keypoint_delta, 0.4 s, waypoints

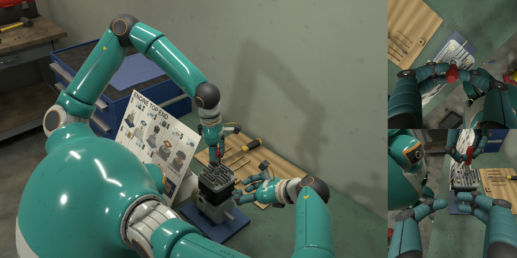R 134 729 696, -59 56 58, 71 1 70, 16, tips 0 -17 129, 12 16 130, -12 16 131. L 76 735 828, 16 99 2, -18 5 -98, 9, tips 0 15 129, 12 -12 131, -12 -10 131. Base. Camera 1017, 0 60 80, 100 0 0

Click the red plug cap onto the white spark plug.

R500500500497500497503500503t500499500i500500500m500500500 L500509500502499508499500491t500487493i500512494m500513492 B500500500
